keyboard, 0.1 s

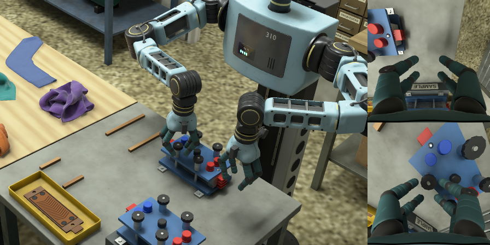R 77 1016 1291, 0 100 0, 99 0 14, 37, tips 18 -27 131, 19 26 131, -19 19 130, -19 -18 129. L 233 982 1141, 0 100 0, 70 0 -71, 38, tips 19 27 131, 19 -27 131, -19 -27 131, -19 27 131. Base. Camera 1125, 5 58 81, 100 -9 0

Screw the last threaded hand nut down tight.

R> d3 w3 q13 x3 middle 0 1 1 L> x1
